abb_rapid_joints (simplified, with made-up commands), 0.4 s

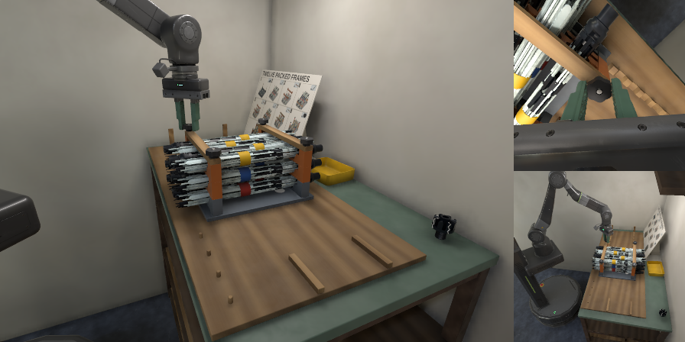R joints 26 39 83 0 58 151, 491 -287 169, 0 0 -100, -4 100 0, 30. Torso joints 443. Base. Camera -151 -734 343, 87 34 -37, 37 -93 1
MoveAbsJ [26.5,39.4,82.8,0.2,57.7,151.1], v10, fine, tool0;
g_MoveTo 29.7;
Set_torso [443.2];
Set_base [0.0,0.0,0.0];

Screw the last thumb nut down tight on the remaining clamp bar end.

MoveAbsJ [26.5,39.5,82.8,0.2,57.7,150.8], v10, fine, tool0;
g_MoveTo 44.7;
